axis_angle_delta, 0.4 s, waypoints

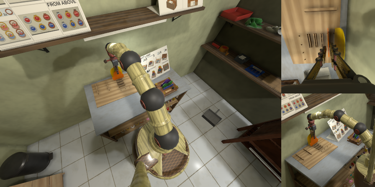R 811 17 132, 0 0 -100, 100 -6 0, 13. Base. Camera 42 158 873, 46 -26 -85, -49 -87 0

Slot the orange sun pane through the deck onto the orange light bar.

position: 0.0 0.0 0.1; gripper: 0.0
base: 0.1 0.0 0.0
